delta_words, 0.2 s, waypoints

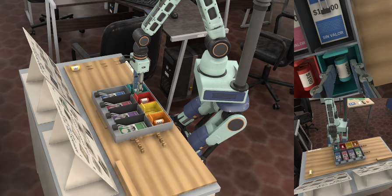R 27 1054 1472, -1 100 0, -41 0 91, 34. Base. Camera 1103, 4 60 80, 100 -7 0

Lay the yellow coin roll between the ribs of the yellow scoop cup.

R right 0 tipaway 0 close 4 B499500500
